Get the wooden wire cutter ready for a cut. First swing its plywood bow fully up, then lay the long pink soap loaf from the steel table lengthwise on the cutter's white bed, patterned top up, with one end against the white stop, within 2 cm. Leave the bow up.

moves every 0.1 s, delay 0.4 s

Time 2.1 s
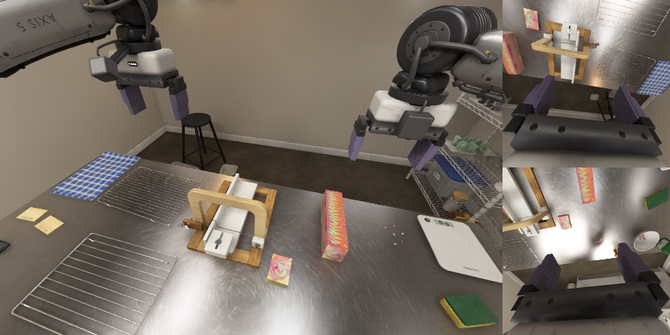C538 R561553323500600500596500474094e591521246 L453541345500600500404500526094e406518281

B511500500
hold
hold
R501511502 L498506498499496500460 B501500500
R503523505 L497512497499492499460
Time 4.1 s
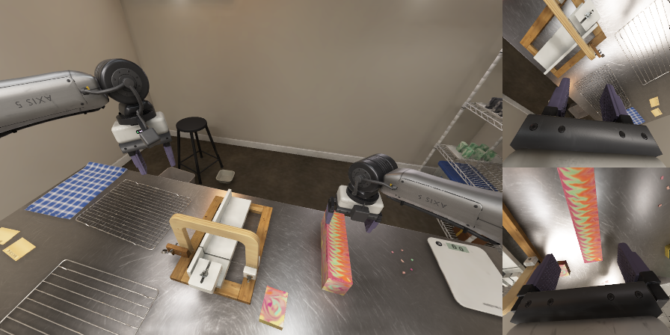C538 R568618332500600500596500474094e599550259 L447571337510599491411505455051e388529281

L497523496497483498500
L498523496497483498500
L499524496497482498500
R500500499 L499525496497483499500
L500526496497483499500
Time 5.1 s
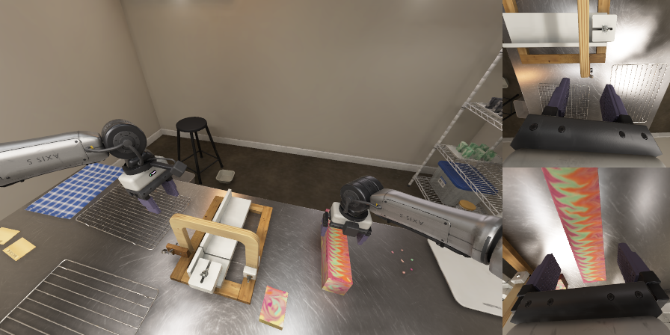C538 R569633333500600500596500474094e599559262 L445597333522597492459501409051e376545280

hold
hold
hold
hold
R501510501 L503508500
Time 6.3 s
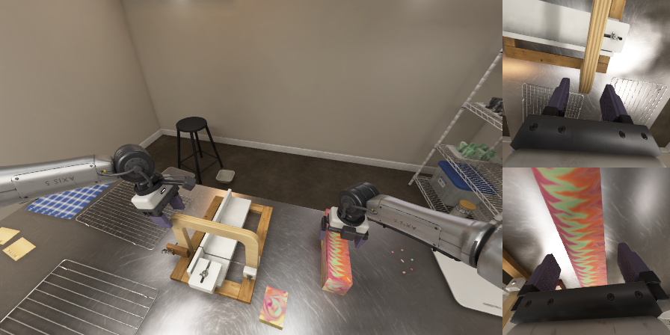C538 R569641334500600500596500474094e598564264 L447611332525597493474500403051e375552282

hold
hold
hold
hold
hold
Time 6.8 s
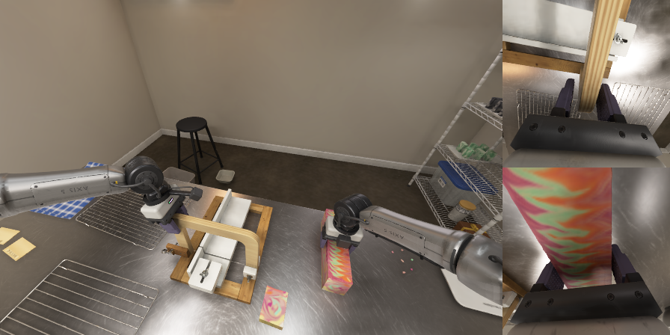C538 R569650334500600500597500474066e596570265 L449618332524597493474500403034e377554284

R506500498 L504494497500500500495
R514500496 L510486496500500501500
R524500493 L519477493500500502500
R531499492 L526471492500500503500
R536499491 L534468490500500504500
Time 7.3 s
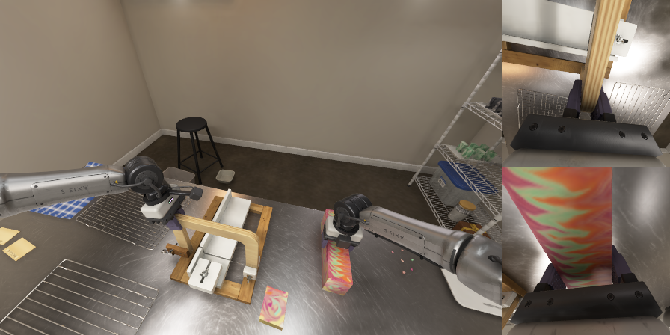C538 R569650334500600500597500474063e597570265 L450618332524597493474500403018e377554284

R537498491e518497487 L540467488501500504500
R535497491e517497487 L544470487501500504500
R532497492e519504484 L546474487501500505500
R525496494 L548479487501501504500
R517496496 L549482486500501504500e545478509
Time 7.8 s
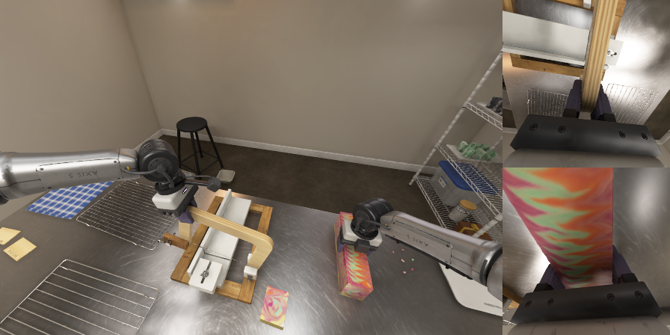C538 R583651330499600499597500474063e604571260 L462604328517598496474500403018e385546287

R508496499 L551487486500500504500
L551491485501501505500
L551496485501501504507
L552501485501500504505e554492504
L552506485501500504500e556495502
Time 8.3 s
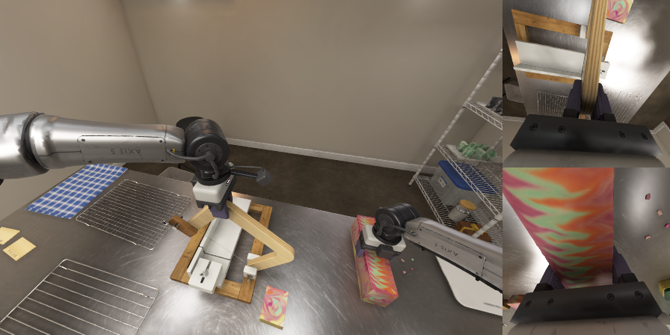C538 R596651327500600499597500474063e612572254 L487591322506600498474500403018e406533293

L551510485501500504500e555500500
L549515486501500505500e555506499
L548519486501500505500e555510497
L544522487500500504500e550513496
L539523489500500503500
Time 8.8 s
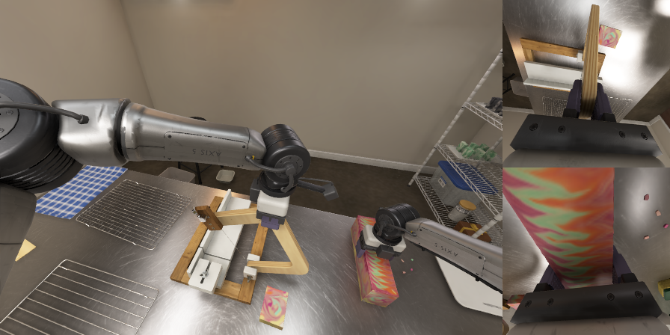C538 R596651327500600499597500474063e612572254 L514591315496600501474500403018e436527295

L531521491500500503507
R501496501501500500510 L522517493500500502514
R501496501501500500505 L515513495
L510509497499500500500
L505504500
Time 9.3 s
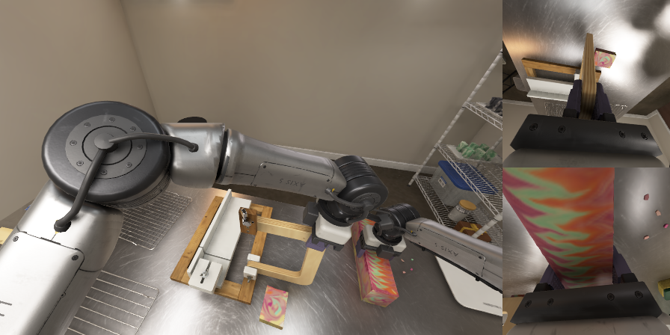C538 R596651327500600499597500474063e612572254 L538601308486599504474500403018e465532293

L502501501
hold
hold
hold
hold
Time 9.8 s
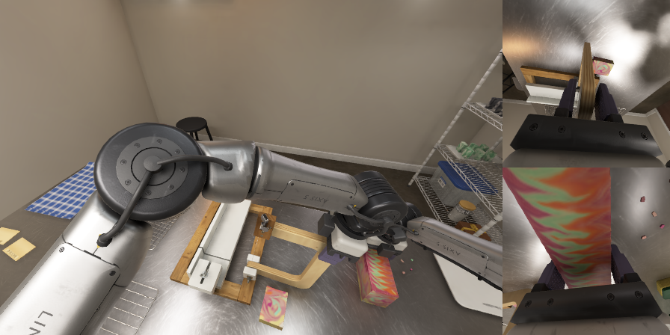C538 R596650328500600500597500474068e612571254 L544606306483599504474499403032e474537292

hold
R500490500499500500526 L501489500500500500540
R500479501 L503477500500499500540
R501466503500498500500 L503468503501496499540
R502458504500496500500 L501464504501491499540
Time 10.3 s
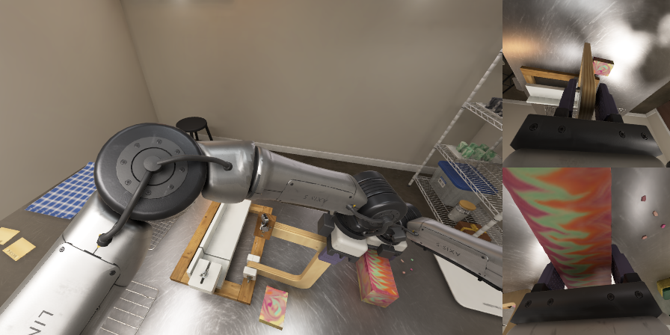C538 R596650327500600500597500474068e612571254 L544606306484599504474499403032e474537292

R502454507500494500500 L497467507501486499540
R502453509500491500500 L495474510501483499539
R500452506500489500500 L492479513501482499500
R498453500500488500500 L489484514501482499500e493490497
R493466483500488500500 L487489516501482499500
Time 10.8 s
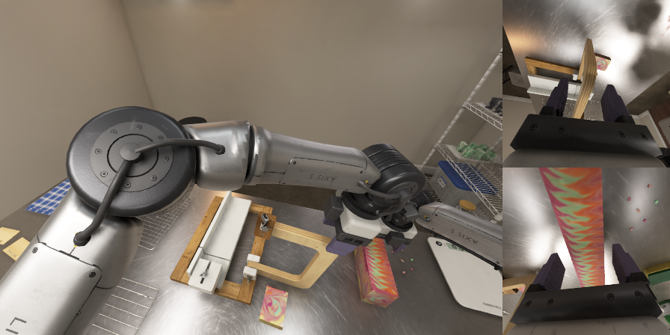C538 R596634329500600500598500479083e613565252 L544592308485599503484501401060e473532290

R487480467500489500500e518480475 L486493517501482499500
R485494459499490500500e520485472 L486496516501482499500
R485501460499491500500e519492474 L485498517502482499500
R488505469500493500500e514497481 L485501517502482499500
R492504479500496500500 L485503517501481499500
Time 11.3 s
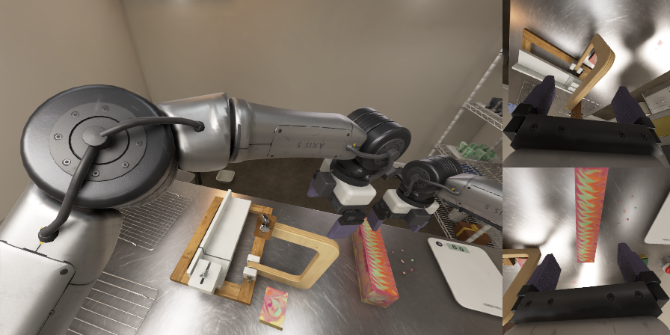C538 R594611326500600500600500500094e614554249 L539582315486599500518502402094e469527288

R496503489 L485504517501482499500
L485505517502482499500
L485506517502482499500
L484507518501482499500
L484508518501483498500
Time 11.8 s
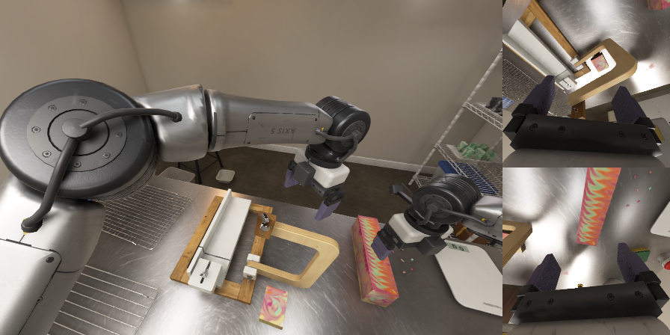C538 R588611309501600500599499512094e622549237 L530582325489599498551504414094e463526290

L485508517501484499500
L488507513501488500500e490507507
L491506510501492499500e490508507
L495503505501496499500e494504504
L499501501500499500500
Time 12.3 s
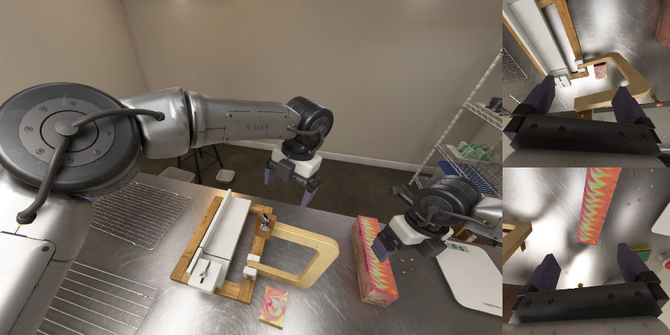C538 R588612309500600500599500512094e623549237 L522586334492600497577504436094e457528293

hold
hold
R500499500
R500496500e500496500 L499496500e500496500
R500489500e500490500 L500489500e500489500
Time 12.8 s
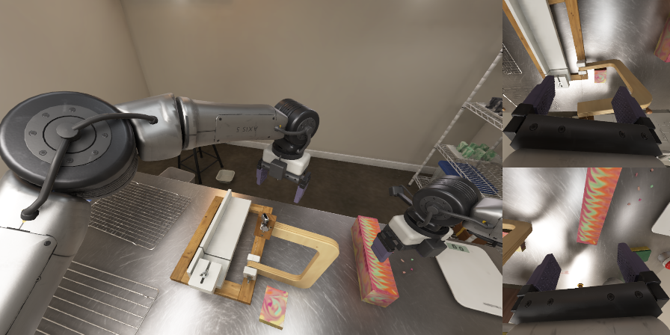C538 R588612309500600500599500512094e623549237 L519588338493600497584504445094e454530295

R500482500e500483500 L500481500e500482500
R500477500e500479500 L500476500e500479499
R500475500e500479499 L500476500e500479499
R500478500e500480500 L500479500e501480500
R500481500e500480500 L500481500e501480500
